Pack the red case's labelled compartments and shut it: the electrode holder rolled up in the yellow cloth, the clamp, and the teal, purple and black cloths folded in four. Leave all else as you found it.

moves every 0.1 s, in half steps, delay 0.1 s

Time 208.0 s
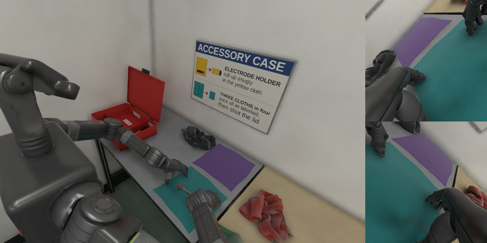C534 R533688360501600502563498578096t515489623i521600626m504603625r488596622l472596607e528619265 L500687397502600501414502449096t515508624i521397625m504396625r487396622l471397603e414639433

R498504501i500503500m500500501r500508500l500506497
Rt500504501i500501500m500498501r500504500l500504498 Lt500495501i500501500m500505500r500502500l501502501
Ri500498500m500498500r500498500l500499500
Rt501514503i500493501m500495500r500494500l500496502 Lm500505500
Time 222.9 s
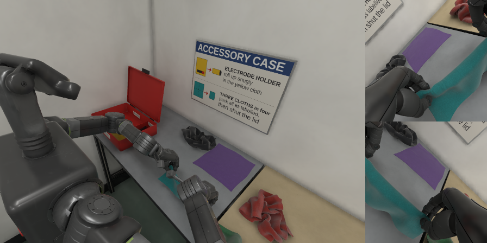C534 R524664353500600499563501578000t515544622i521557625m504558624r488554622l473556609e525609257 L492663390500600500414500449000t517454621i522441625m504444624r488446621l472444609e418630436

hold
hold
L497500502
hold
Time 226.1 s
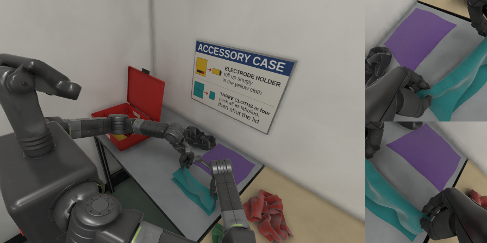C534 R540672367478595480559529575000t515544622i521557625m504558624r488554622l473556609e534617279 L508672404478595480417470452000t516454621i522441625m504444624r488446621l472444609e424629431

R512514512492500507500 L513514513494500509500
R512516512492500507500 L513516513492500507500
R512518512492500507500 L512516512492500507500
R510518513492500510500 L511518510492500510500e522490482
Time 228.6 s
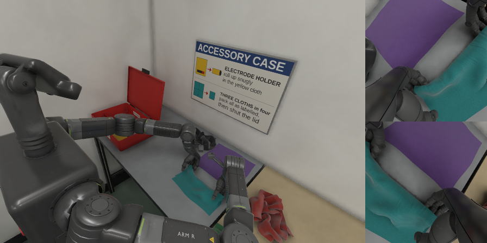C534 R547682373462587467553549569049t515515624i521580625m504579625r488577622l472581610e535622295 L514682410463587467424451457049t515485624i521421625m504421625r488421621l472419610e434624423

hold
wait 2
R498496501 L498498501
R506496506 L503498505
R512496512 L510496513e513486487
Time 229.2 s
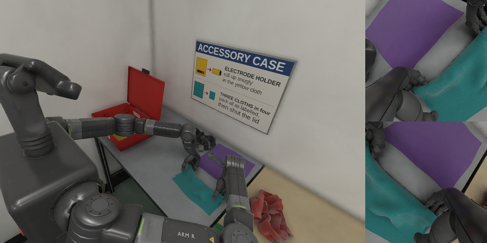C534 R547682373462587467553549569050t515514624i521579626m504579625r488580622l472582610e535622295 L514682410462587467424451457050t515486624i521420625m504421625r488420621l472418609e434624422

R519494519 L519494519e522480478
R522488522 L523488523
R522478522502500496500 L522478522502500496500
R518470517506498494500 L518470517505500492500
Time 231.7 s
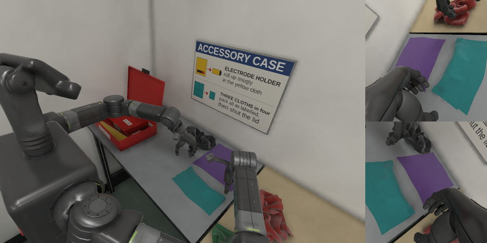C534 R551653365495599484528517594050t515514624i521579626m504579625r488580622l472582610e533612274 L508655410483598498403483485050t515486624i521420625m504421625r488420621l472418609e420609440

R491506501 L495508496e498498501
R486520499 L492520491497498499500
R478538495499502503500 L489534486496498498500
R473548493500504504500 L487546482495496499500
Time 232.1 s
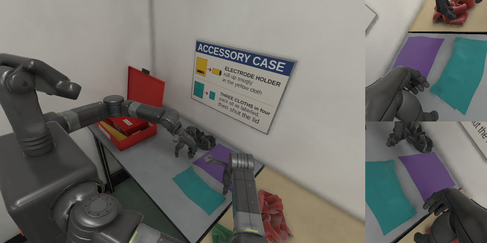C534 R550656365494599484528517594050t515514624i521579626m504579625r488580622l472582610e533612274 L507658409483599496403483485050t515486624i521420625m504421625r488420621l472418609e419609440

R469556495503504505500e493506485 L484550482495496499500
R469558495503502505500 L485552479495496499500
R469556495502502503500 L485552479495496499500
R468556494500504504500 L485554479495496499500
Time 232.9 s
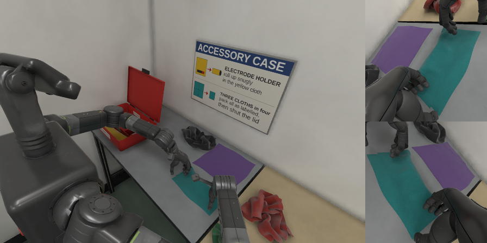C534 R537681363487598486532517593050t515514624i521579626m504579625r488580622l472582610e530618269 L502681400486598488403483480050t515486624i521420625m504421625r488420621l472418609e415625439

R490512499501500502500 L494512494
hold
hold
hold
R497498499
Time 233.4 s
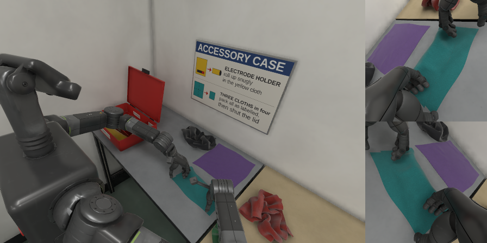C534 R536683363486598487532517593050t515514624i521579626m504579625r488580622l472582610e530619269 L502683399486598487404483480050t515486624i521420625m504421625r488420621l472418609e415625439

R497500499
L497500499
R498500501 L497502499
R498500501
R497502499 L498500501
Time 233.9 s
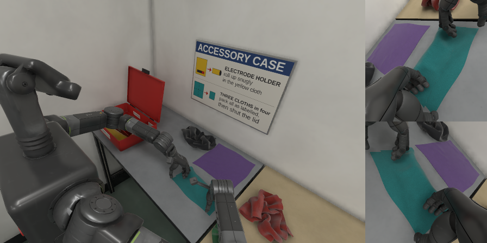C534 R536683363486598487532517593050t515514624i521579626m504579625r488580622l472582610e530619269 L501683399486598487404483480050t515486624i521420625m504421625r488420621l472418609e415625439

L498500501
R497500499 L497500499
R498500501 L497500499
L497502499
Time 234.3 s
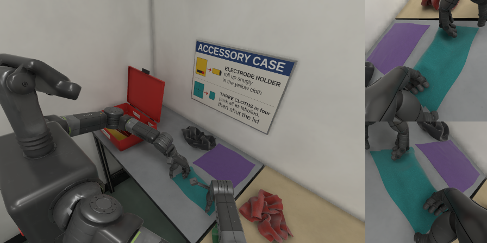C534 R536684363486598487532517593050t515514624i521579626m504579625r488580622l472582610e530619269 L502684399486598487404483480050t515486624i521420625m504421625r488420621l472418609e415626439

R497500499
hold
hold
hold
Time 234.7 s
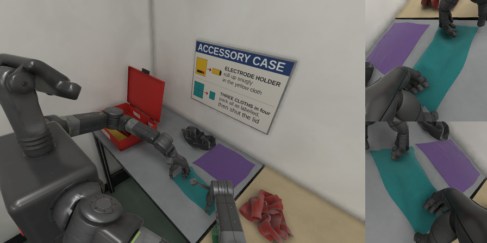C534 R536684363486598487532517593050t515514624i521579626m504579625r488580622l472582610e530619269 L502684399486598487404483480050t515486624i521420625m504421625r488420621l472418609e415626439

R498498501
R498500501 L497500499
hold
R496502500 L497500499
L498500501
R497500499
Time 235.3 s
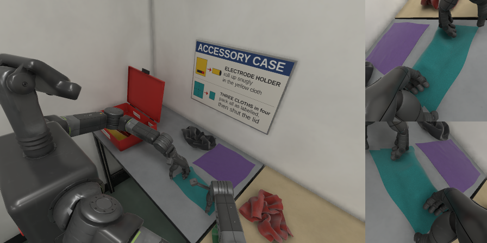C534 R536685363486598487532517593050t515514624i521579626m504579625r488580622l472582610e530619269 L501685399486598487404483480050t515486624i521420625m504421625r488420621l472418609e415626439

R497500499 L497502499
R497502499
L497502499
R497500499
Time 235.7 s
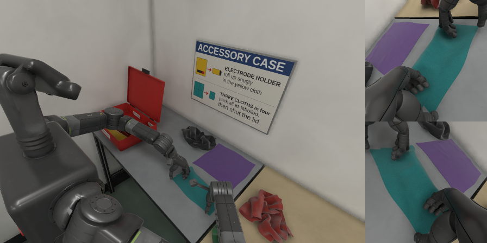C534 R536686363486598487532517593050t515514624i521579626m504579625r488580622l472582610e530620269 L502685399486598487404483480050t515486624i521420625m504421625r488420621l472418609e415626439

R497502499
hold
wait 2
R496502498m500501501 L495500499
R494500494 L493500497
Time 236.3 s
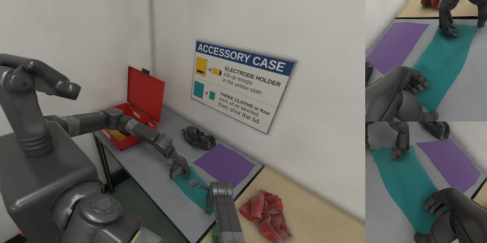C534 R536686363486598487532517593050t515514624i521579626m504579625r488580622l472582610e530620269 L502685399486598487403483480050t515486624i521420625m504421625r488420621l472418609e415627439

R490500492 L491500494
R488500491 L489500493
R488502491m501501501 L489500493500500500500
R489500490 L490500495
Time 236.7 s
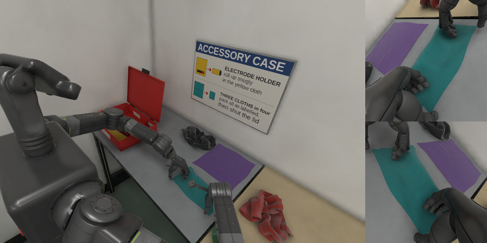C534 R535686362486598487532516593050t515514624i521579626m504580625r488580622l472582610e530619268 L500685398486598487403484480050t515486624i521420625m504420625r488420621l472418609e415627439

R488500488 L491500494
R489502490 L491500494
R488502491 L491500494m501500501
R488502491m500499500 L490500495
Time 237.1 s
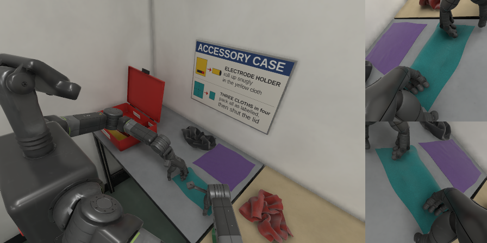C534 R533685360486598487532516593051t515514624i521579626m505581626r488580622l472582610e529619266 L499685397486598487403484479050t515486624i521420625m504420625r488420621l472418609e414627439

R487500489 L490500495
R488500488 L489500493
R489500490 L490500492
R490502492m499499500 L490500492
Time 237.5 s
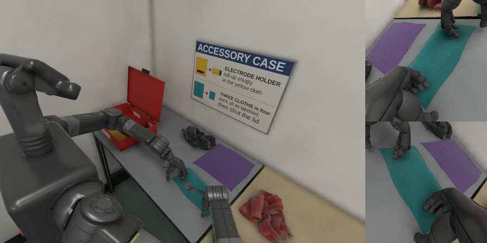C534 R531685358486598487532517593051t515514624i521579626m505580625r488580622l472582610e529618265 L498685396486598487403484479050t515486624i521420625m505420626r488420621l472418609e413627440

R489500493 L491500494m499501500
R488500491m499498500 L490500495
R490500492 L492500495
Rm500499500 L493500497
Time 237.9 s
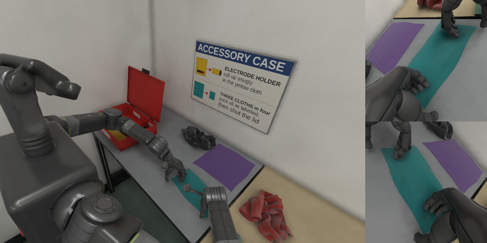C534 R530686357486598487532517593050t515514624i521579626m503579625r488580622l472582610e528617264 L496685394486598487403484480050t515486624i521420625m504421625r488420621l472418609e413628440

hold
Rm501500500
hold
R497500499
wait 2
R493500497 L496498500
R491500494 L495498499m501500500
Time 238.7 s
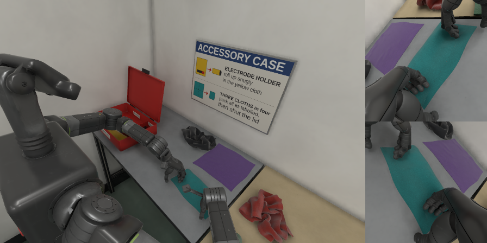C534 R530686356486598487532517593050t515514624i521579626m504579625r488580622l472582610e528617263 L496685394486598487403484480050t515486624i521420625m504421625r488420621l472418609e413628440

R488498491m500501501 L493498497
R488500491 L492500495
R488500491 L492498495
R488500491 L493498497
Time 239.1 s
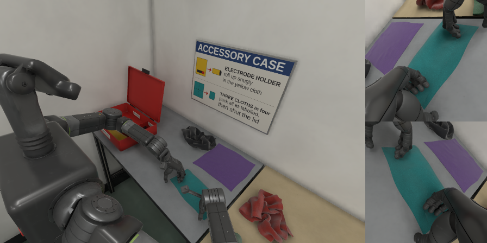C534 R528686355486598487532517593050t515514624i521579626m504580625r488580622l472582610e527616262 L495685393486598487403484480050t515486624i521420625m505421625r488420621l472418609e412628440

R489500493 L493500497
R490500492 L493500497
R488500491 L493498497m499500500
R488500491 L495498496
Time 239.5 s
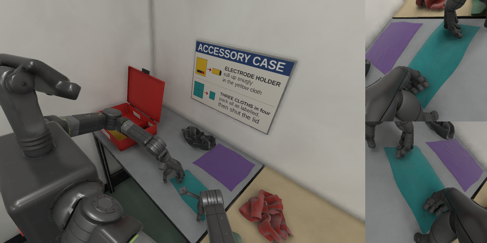C534 R527686354486598487532517593050t515514624i521579626m504580625r488580622l472582610e527616261 L494685393486598487403484480050t515486624i521420625m505421625r488420621l472418609e412628440

R489500493m500499500 L494500494
R489500493 L494500494
hold
L496498500
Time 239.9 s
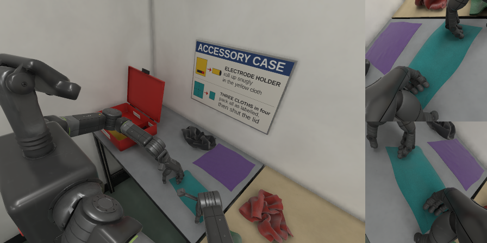C534 R525686352486598487532517593050t515514624i521579626m504580625r488580622l472582610e526615259 L494685392486598487403484480050t515486624i521420625m504421625r488420621l472418609e412628440

hold
hold
hold
R497492499 L498486501
R497484499 L500472500m501500500
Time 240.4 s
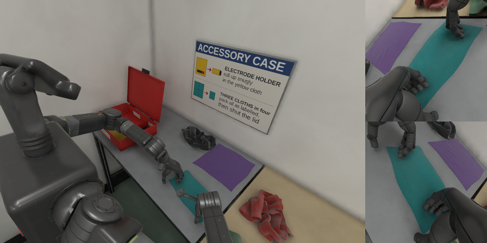C534 R524686352486598487532517593050t515514624i521579626m504579625r488580622l472582610e526615259 L493685392486598487404483480050t515486624i521420625m504420625r488420621l472418609e412628440

R500474500 L503460498
R500466500 L507460496500504500500t500503500i500497500m500497500r500497500l500497500
R505464497 L510468494501514497500
R510466494 L515476493501524495500
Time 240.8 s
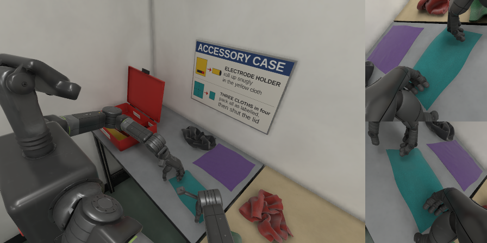C534 R525681351486598487532517593050t515514624i521579626m504579625r488580622l472582610e526613258 L494679391486598487403483481051t515486624i521420625m504420625r488420621l472417609e413625441

R515466493 L520486490500530493500t500504500i500497500m500497500r500496500l500497500
R515466493 L522494489500530493500t500503500m500498500r500497500l500498500
R515468493 L523498488499530494500t500505500i500495500m500495500r500495500l501499500
R517470490499498498500 L523498488500530496500t500502500i500498500m500498500r500498500l500499500
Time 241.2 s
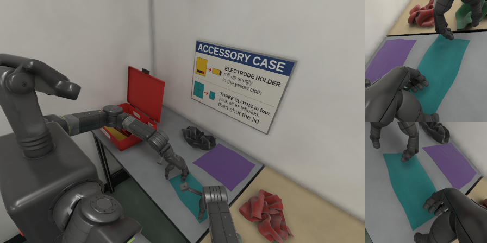C534 R528675350486598487532517593050t515514624i521579626m504579625r488580622l472582610e525611256 L499676390488599490401488499059t515490624i521416625m504416625r488415621l472413609e415624440

R522468489 L524498490501530495500t500505500i500495500m500495500r500495500l500496499e517492490
R523470488502498499500 L523498488500530493500t500502500i500498500m500498500r500498500l500497499
R523472488 L522498489500530493500t500506500i500494500m500494500r500494500l500495498
R522470489500498500500 L522498489500530493500t500502500i500498500m500498500r500498500l500498499
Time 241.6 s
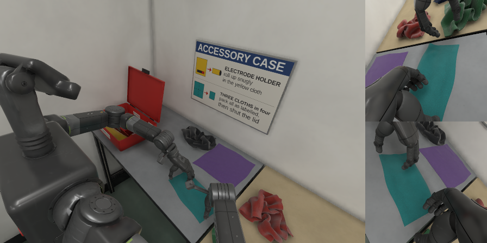C534 R532669348487598487531517594050t515514624i521579626m504579625r488580622l472582610e524608254 L504676388489599493403491521068t515495624i521411625m504412625r488411622l472410609e418623438

R522468489499498498500 L522498489500530493500t500506500i500494500m500494500r500494500l500496499
R522472489 L523498491501530495500t500502500i500498500m500498500r500498500l501500500
R523472488 L522498489501530495500t500506500i500494500m500494500r500494500l500496498
R522470487500498500500 L523498488500530493500t500502500i500498500m500498500r500498500l500497499
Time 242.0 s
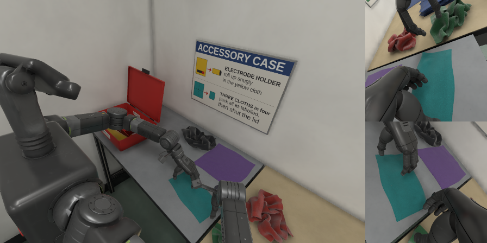C534 R537663346487598487530517594050t515514624i521579626m504579625r488580622l472582610e523606253 L509676385492600496409495542078t515500624i521406625m504407625r488406622l472406607e422624435

R522470487 L523498488500530493500t500506500i500494500m500494500r500494500l499494498
R523470488 L523498491500530493500t500503500i499498500m500498500r500498500l500498499
R522470489 L522498489501530495500t500506500i499496500m500494500r500494500l500496498
R522472489501498497500 L522498489501530495500t500502500m500497500r500498500l500497498e529498471
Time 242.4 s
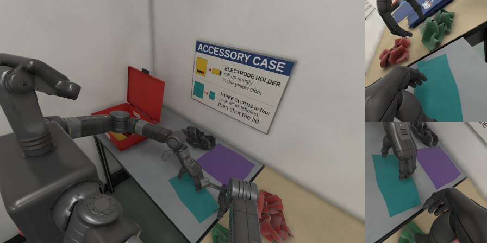C534 R543657343487598487529516594050t515514624i521579626m504579625r488580622l472582610e522605251 L515676383496600497420498560089t515505624i521400625m504402625r488401622l472402606e427625430

R522472489 L522498489501528495500t500505499i500495499m500494500r500494500l499493497e528490474
R519474489 L518498491501524495500t500502500i500498500m500497500r500497500l500497498e528486476
R514478492 L515498493500520496500t500504499i500497499m500496500r500496500l500497499e522490478
R510484494500498500500 L511496496500516496500
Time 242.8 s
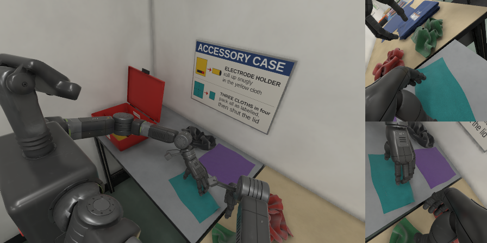C534 R548652341489598487528516595050t515514624i521579626m504579625r488580622l472582610e522604251 L520676381499600499434500575096t515510624i521396625m504396625r487395622l472397603e432624425

R503490498
Ll500499500
hold
hold
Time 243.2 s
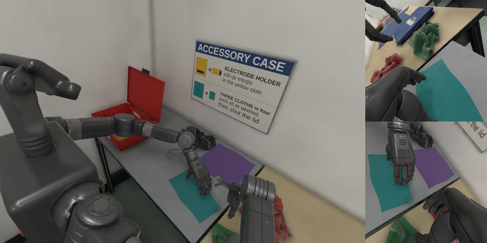C534 R549650340489598487527516595050t515514624i521579626m504579625r488580622l472582610e522604251 L522676380501600498440502580096t515512623i521397625m504394625r487393622l472396602e434624422

L497498499
L497500499
L498510497
L497522495500502500500
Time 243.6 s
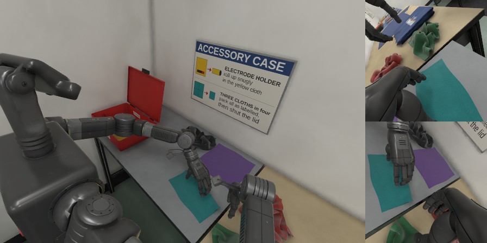C534 R549650340489598487527516595050t515514624i521579626m504579625r488580622l472582610e522604251 L522676380501600499439502580096t515512623i521397625m504394625r487393622l472397603e434624422

L498528492
L499526494
L498526492
L498526492501502497500
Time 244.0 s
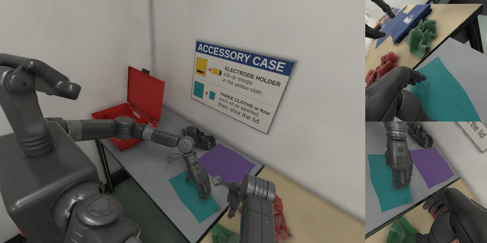C534 R549650340489598487527516595050t515514624i521579626m504579625r488580622l472582610e522604251 L522683379501600499440502580096t515512623i521397625m504394625r487393622l472397603e435627421

L497516495
hold
hold
hold
hold
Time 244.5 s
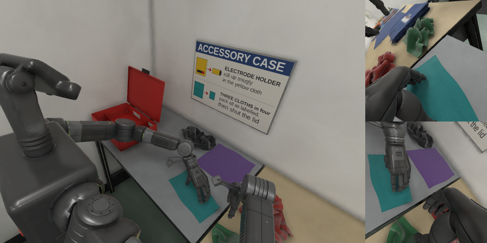C534 R549650340489598487527516595050t515514624i521579626m504579625r488580622l472582610e522604251 L522686378502600499441502581096t515512623i521397625m504394625r487393622l472397603e434629419

hold
L497496499
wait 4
L498502501
L498504501
L497504499
L497504499
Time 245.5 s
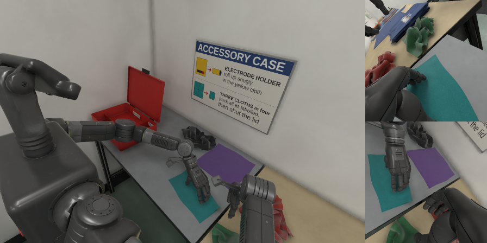C534 R549650340489598487527516595050t515514624i521579626m504579625r488580622l472582610e522604251 L522686378502600499441502581096t515512623i521397625m504394625r487393622l472397603e434629419

L497504499
L497504499
L497504499
L497506499
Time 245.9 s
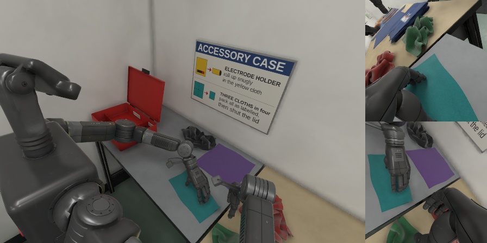C534 R549650340489598487527516595050t515514624i521579626m504579625r488580622l472582610e522604251 L522687378502600499441502581096t515512623i521397625m504394625r487393622l472397603e434630419

hold
Lt501499500
Lm501499500
hold
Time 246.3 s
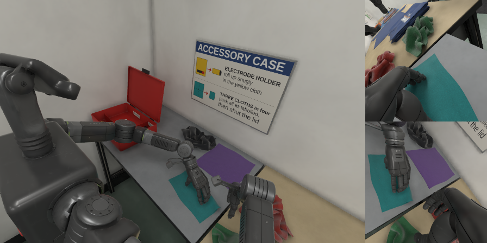C534 R549650340489598487527516595050t515514624i521579626m504579625r488580622l472582610e522604251 L522687378502600499441502581096t515513622i521397625m504394625r487393622l472397603e434630419

Lt501498501m500498500
hold
hold
Lt501497501
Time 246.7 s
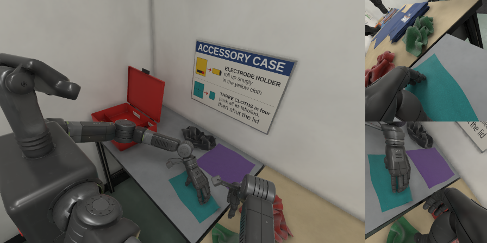C534 R549650340489598487527516595050t515514624i521579626m504579625r488580622l472582610e522604251 L522687378502600499441502581096t515513623i521397625m504394625r487393622l472397603e435630419

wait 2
Lt500496501i501500500m500501500r500505500l500502501
Lt500490503i500505501m500505500r500510500l500505503
Lt500488503i500505501
Lt500490503
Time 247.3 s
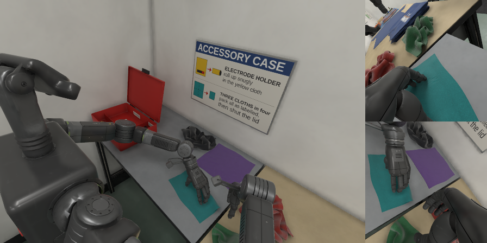C534 R549650340489598487527516595050t515514624i521579626m504579625r488580622l472582610e522604251 L522687378502600499441502581096t515511623i521402627m504397625r488402622l472402606e435630419

Lt501487503i500503500m500504500
Lt501482504i500505501m500504501r500501500l500501500
L497506502501500502500t501479504i500506501m500505501
Lt501480503i500505500
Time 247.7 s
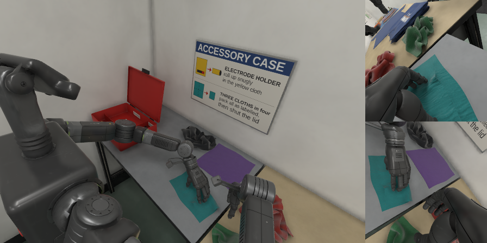C534 R549650340489598487527516595050t515514624i521579626m504579625r488580622l472582610e522604251 L522687378501600499441501581082t514502626i520408628m504402626r488404622l472403606e435630419

L496506500t501483502i500503500
Li500501499m500501500r500501500l500500501
Li500500499m500501500
L498506501t501492500i500500499l500501501
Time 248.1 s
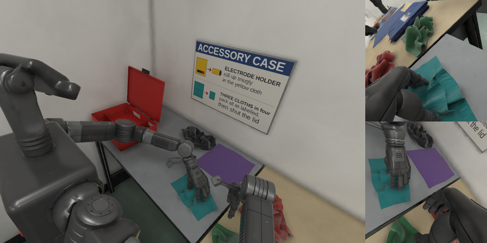C534 R549650340489598487527516595050t515514624i521579626m504579625r488580622l472582610e522604251 L522687378501600500441501581069t514492627i520413629m504404626r488404622l472403606e435629419

Li500500499m500501500r500501500
L497504499i500499499m500501500
Lt501493500i500499499r500501500
Li501498498m500501500r500501500l500501500
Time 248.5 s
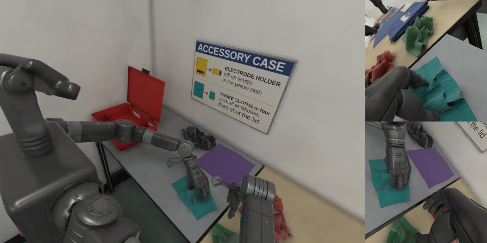C534 R549650340489598487527516595050t515514624i521579626m504579625r488580622l472582610e522604251 L522686378501600500441501581064t515489627i520415629m504405626r488405622l472404607e435629418

Li501498498m500501500
L496506500500500500500r500501500
Lt501494499i500501499m500502499r500502500l500501501
L497504499t501493499i500502500m500503500r500503500l500502501
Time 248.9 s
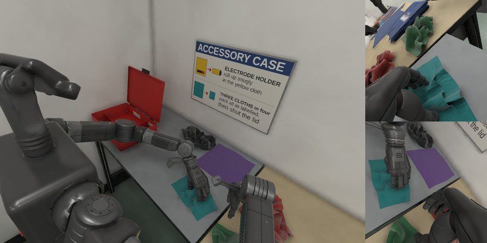C534 R549650340489598487527516595050t515514624i521579626m504579625r488580622l472582610e522604251 L522687378501600500441500580063t515488627i521414627m504406626r488406622l472405607e435629419

Li500503500m500503500r500503500
Lt501492499i500504500m500504500r500504500l500503501
Lt501492498i500504499m500504499r500504500l500503501
Lt501492498i500505499m500504499r500504500l500504501
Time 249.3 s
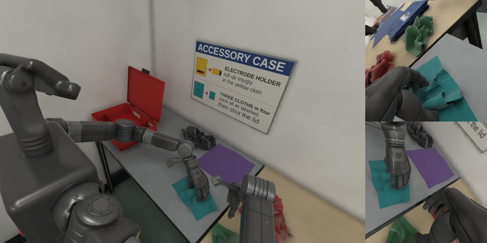C534 R549650340489598487527516595050t515514624i521579626m504579625r488580622l472582610e522604251 L522687378501600500441500580056t515484626i521416627m504410626r488410622l472408608e435629418

Lt501488497i500512498m500512499r500507500l500507501
Lt500494498i500510499r500512500l500512501
Lt500498499m500509500r500514500l500513500
Li500505499m500506500r500512500l500512500
